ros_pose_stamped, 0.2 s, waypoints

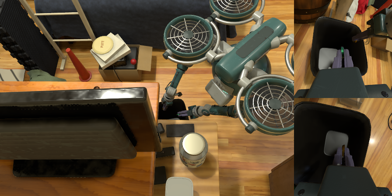R 307 -295 326, 26 -9 -96, -42 -91 -2, 5. L 275 -174 383, 43 -62 -66, -45 -78 43, 5. Camera 724 342 2114, -19 -39 -90, -75 65 -12
right_pose: {position: {x: 0.3072, y: -0.2955, z: 0.3255}, orientation: {x: 0.967, y: -0.213, z: 0.136, w: 0.017}}
right_gripper: {position: 0.0048}
left_pose: {position: {x: 0.2752, y: -0.1737, z: 0.3827}, orientation: {x: 0.897, y: -0.157, z: 0.291, w: 0.293}}
left_gripper: {position: 0.0048}

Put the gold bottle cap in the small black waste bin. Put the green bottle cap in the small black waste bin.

right_pose: {position: {x: 0.3073, y: -0.2954, z: 0.3253}, orientation: {x: 0.967, y: -0.213, z: 0.137, w: 0.017}}
right_gripper: {position: 0.0318}
left_pose: {position: {x: 0.2750, y: -0.1732, z: 0.3826}, orientation: {x: 0.897, y: -0.157, z: 0.291, w: 0.292}}
left_gripper: {position: 0.0318}
